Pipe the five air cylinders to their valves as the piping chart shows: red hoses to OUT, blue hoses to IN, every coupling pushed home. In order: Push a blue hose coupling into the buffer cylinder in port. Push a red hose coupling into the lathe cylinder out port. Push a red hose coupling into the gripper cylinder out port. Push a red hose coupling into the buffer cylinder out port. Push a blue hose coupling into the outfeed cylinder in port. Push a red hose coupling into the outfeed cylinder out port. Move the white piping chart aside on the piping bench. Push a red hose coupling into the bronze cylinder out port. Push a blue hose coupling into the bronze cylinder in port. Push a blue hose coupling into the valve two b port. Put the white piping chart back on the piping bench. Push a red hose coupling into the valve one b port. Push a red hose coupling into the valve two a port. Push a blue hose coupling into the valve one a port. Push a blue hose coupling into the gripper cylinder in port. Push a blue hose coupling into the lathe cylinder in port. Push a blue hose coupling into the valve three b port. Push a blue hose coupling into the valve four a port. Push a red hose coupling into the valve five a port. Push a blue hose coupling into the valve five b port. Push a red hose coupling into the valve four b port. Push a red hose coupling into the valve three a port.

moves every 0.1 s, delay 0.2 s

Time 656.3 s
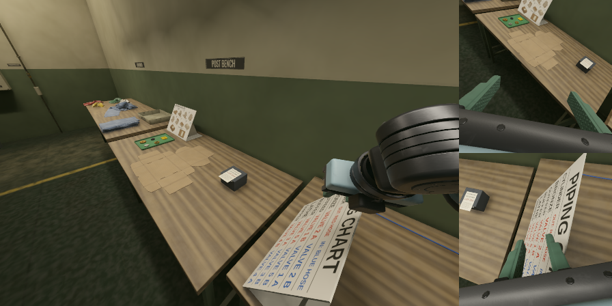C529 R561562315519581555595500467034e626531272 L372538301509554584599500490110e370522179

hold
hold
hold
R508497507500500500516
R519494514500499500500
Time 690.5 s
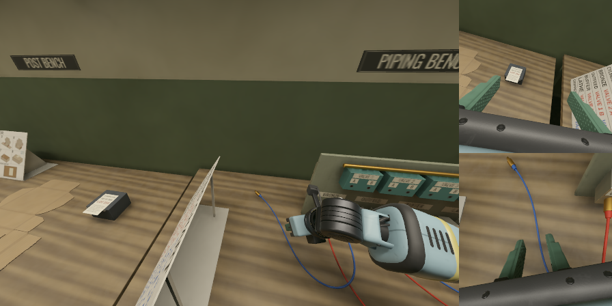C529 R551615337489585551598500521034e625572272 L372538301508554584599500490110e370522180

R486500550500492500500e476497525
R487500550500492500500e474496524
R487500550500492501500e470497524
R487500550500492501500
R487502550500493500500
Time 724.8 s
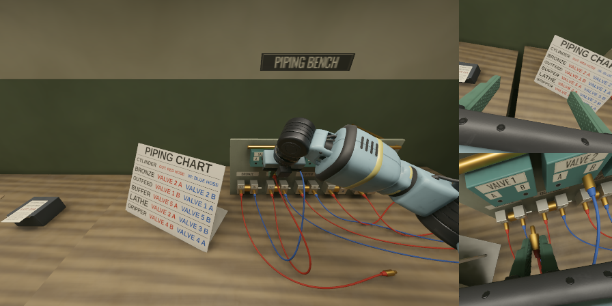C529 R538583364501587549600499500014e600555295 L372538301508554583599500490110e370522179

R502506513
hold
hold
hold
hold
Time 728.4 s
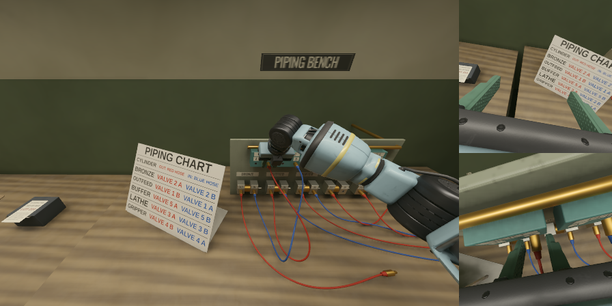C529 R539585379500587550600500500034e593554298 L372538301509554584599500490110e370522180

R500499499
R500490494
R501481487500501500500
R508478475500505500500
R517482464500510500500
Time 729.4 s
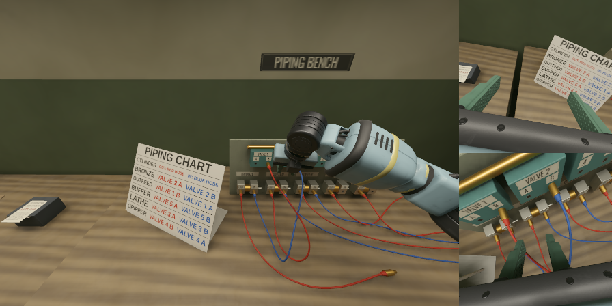C529 R552580355513586549596501473034e609553290 L372538301509554584599500490110e370522179

R532517460500519500500e525502480
R532518460500519500500e526496478
R533518462499519500500e525493477
R534519464499519500500e523495476
R535519466499519500500e522500475
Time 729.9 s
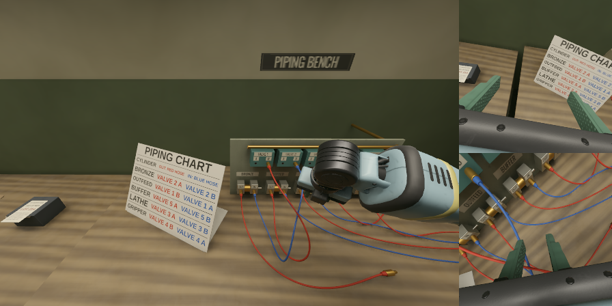C529 R570589334529586542581501441034e623554278 L372538301509554584599500490110e370522179

R537520469499519500500
R539521473499519500500
R540521476500519500500
R541521479500519500500
R544522483500519500500
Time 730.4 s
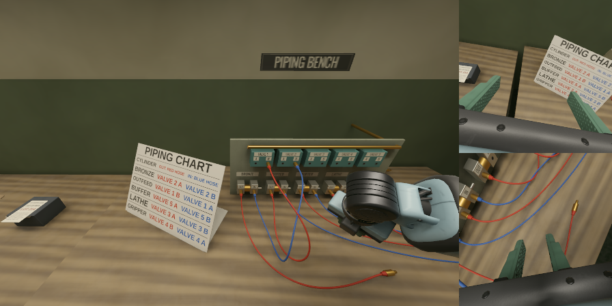C529 R590600318541587529555502416034e635556263 L372538301509554584599500490110e370522179

R545523485500519500500
R545525487500518500500
R544526488500517500500
R536530490500514500500
R526533493500511500500e502502492
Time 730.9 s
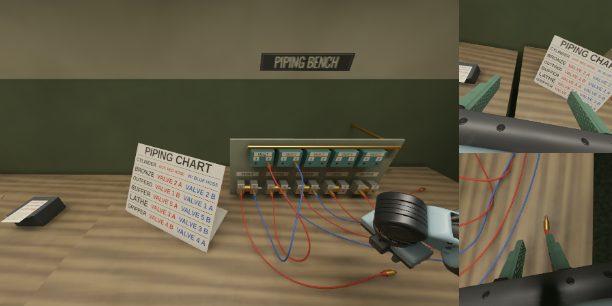C529 R615613310548587513523502403034e642558247 L372538301509554584599500490110e370522179

R513531497e500503499
R504524500
R500514499500500500500
hold
R499500500
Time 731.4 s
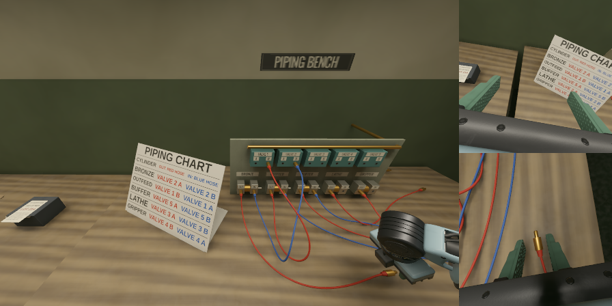C529 R622627308549587508513502401034e642560245 L372538301509554584599500490110e370522179

hold
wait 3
R500500501
hold
hold
hold
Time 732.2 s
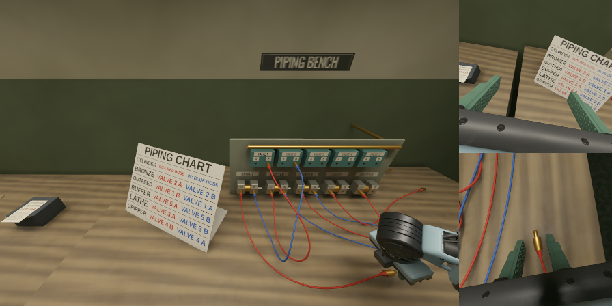C529 R622628308549587508513502401034e642560246 L372538301509554584599500490110e370522179

R498507500499500499496
R496515499498501499500
R497517499
R500515500499500500500
R500510500
R500505500
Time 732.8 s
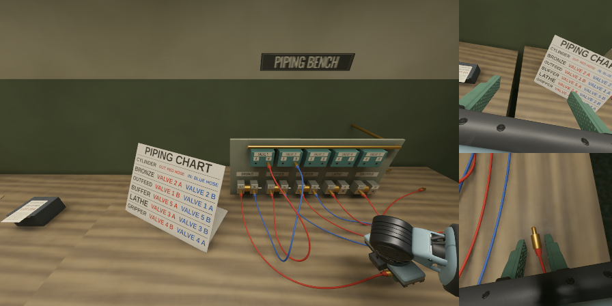C529 R621633308550587506512500401030e641562248 L372538301509554584599500490110e370522179

hold
hold
R500500500500500500470
hold
hold
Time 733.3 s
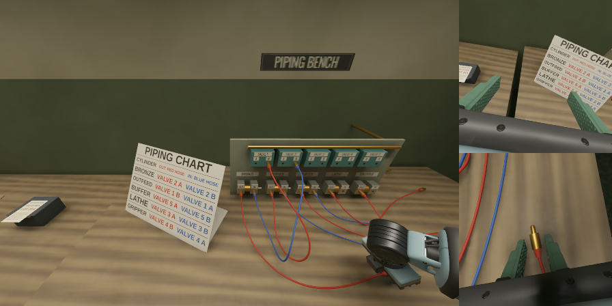C529 R621635308550587506512500401030e641563249 L372538301509554584599500490110e370522179

hold
hold
hold
R500489500
R499477500500499500500
R493466505500495500500
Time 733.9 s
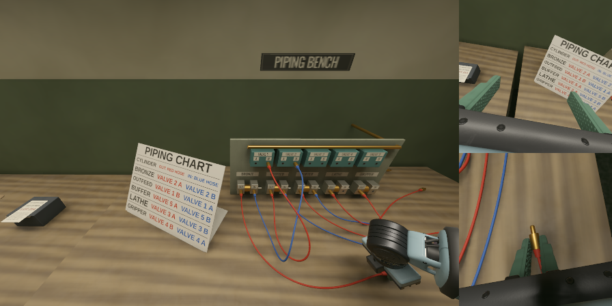C529 R621634308550587506512500401014e641562248 L372538301509554584599500490110e370522179

R485461511500491500500
R478465515500487500500
R474473519500484500500e495494515
R472479521500482500500e493495518
R472481520500482500500
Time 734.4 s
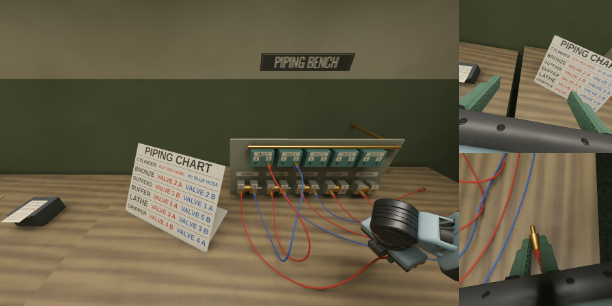C529 R612616314547587516531500405014e640559251 L372538301509554584599500490110e370522179

R472482519500482500500
R471481520500482500500
R471481520500482500500
R471481520500482500500
R471481520500482501500
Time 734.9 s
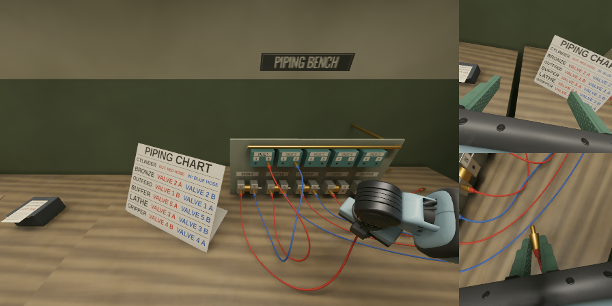C529 R596605325540586531562499421014e636557261 L372538301508554584599500490110e370522179

R471481519501483501500e490492516
R471482519501483500500
R471482519500482500500
R471481519500482501500
R471481519500482501500
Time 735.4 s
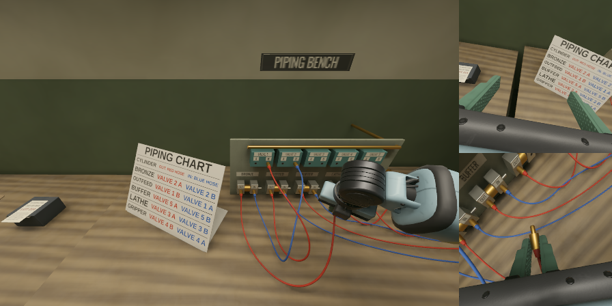C529 R580595336527586542584500446014e630554270 L372538301508554584599500490110e370522180

R471481519500482500500
R470481519500482500500
R470481519500482500500e486490515
R471483521500482501500
R472486528501483501500
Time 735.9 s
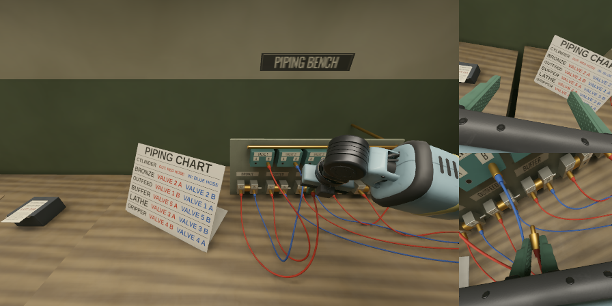C529 R564584346512587548598499478014e623550279 L372538301508554584599500490110e370522179

R475492535501485500500
R484502539500490500500
R493510539
R499512532
R501510523501500500500e490501507
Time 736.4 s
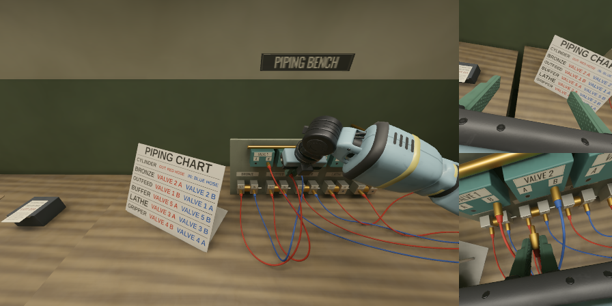C529 R553582364500587549600500500014e611550288 L372538301508554583599500490110e370522179

R501506513
hold
hold
hold
hold
hold
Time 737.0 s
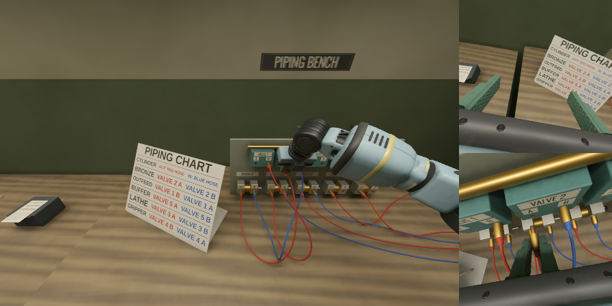C529 R553585371500587550600500500014e608550290 L372538301509554584599500490110e370522179

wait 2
R501500501
R502500503
R502499504
R502498505
R502498505
R501500505
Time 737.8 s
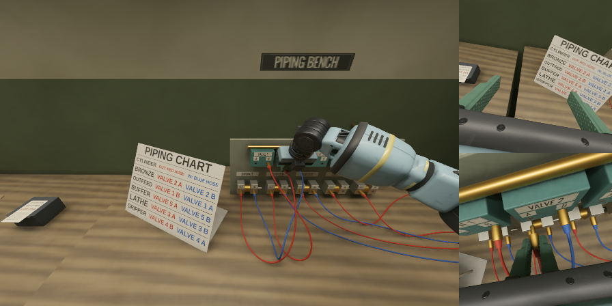C529 R554585372500587550600500500014e608550291 L372538301509554584599500490110e370522179

R500500505
R500500506
R500500506
R500500505
R501500506
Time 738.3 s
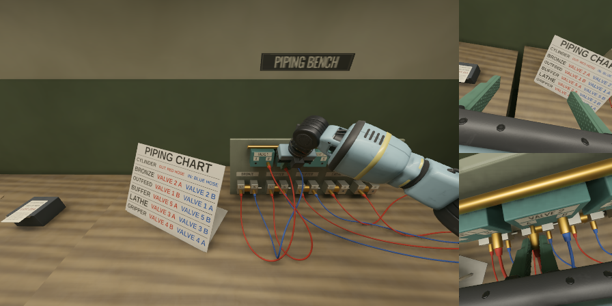C529 R554584375500587550600500500014e606550292 L372538301509554584599500490110e370522179

R501500507
R501500508
R501501508
R501500508
R501500510
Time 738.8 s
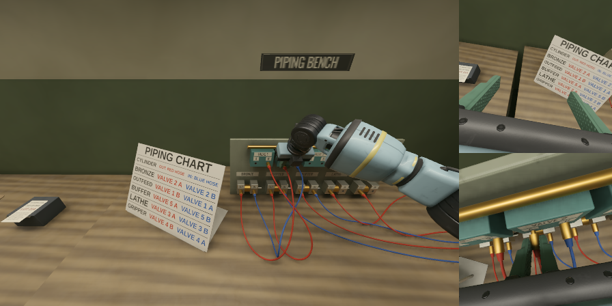C529 R554584378500587549600500500014e604550293 L372538301509554584599500490110e370522180

R501501512
R501501514
R501501511
R501501506
R501501505
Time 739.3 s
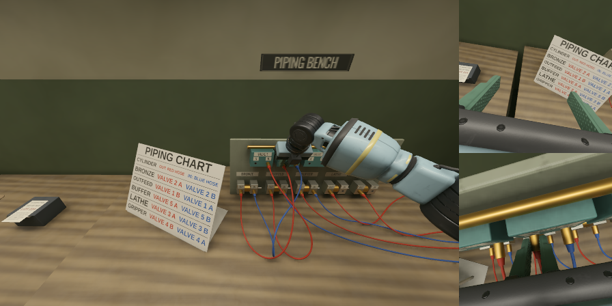C529 R554584380500588548600500500014e602550294 L372538301509554584599500490110e370522180

hold
hold
R501501502
R501501499501500500520
hold
R500500499
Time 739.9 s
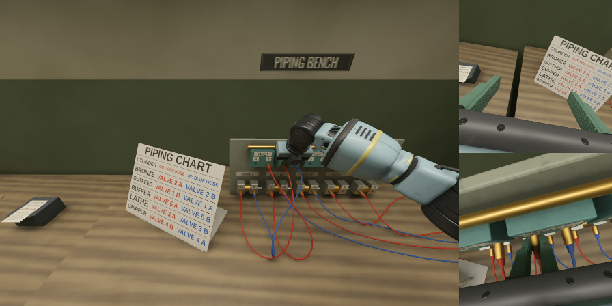C529 R554584379500587550600500500015e604550293 L372538301509554584599500490110e370522180

hold
hold
hold
R500498499
R500489494
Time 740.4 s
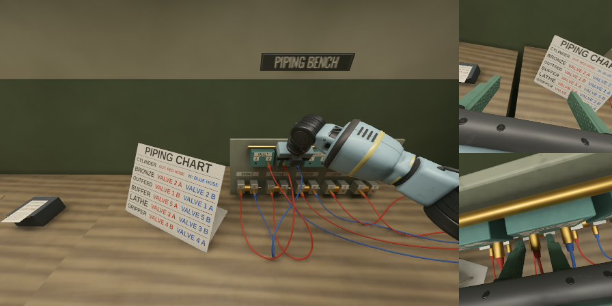C529 R554584379500587550600500500034e604550293 L372538301509554584599500490110e370522179

R502480488500501500500
R514478480500505500500
R528482474500509500500e527490482
R541495475500513500500e531495478
R549508478500516500500e531503476
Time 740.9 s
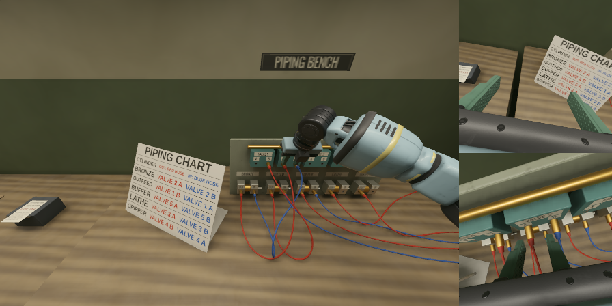C529 R560576370504587550600500493034e611546289 L372538301509554584599500490110e370522179

R551516480500517500500e529507475
R551515480500517500500
R551515480499517500500
R551516480499517500500
R551515480500518500500
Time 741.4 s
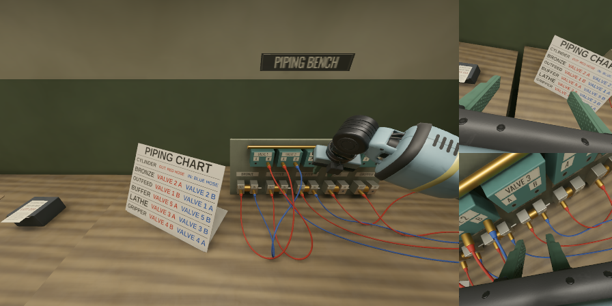C529 R588583359518587547593500463034e626549275 L372538301509554584599500490110e370522180

R550514480500517500500
R551515480500517500500e517501474
R551515480500517500500
R550515479500517500500
R550515479500517500500
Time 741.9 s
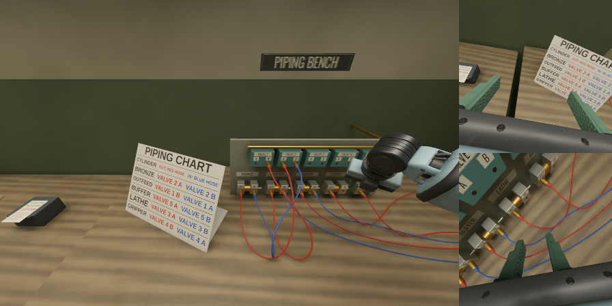C529 R616591348532587539576501435034e637552260 L372538301509554584599500490110e370522180

R550515480500517500500
R550515479499517500500
R550515479500517499500
R550514479500517499500
R549515479500517500500
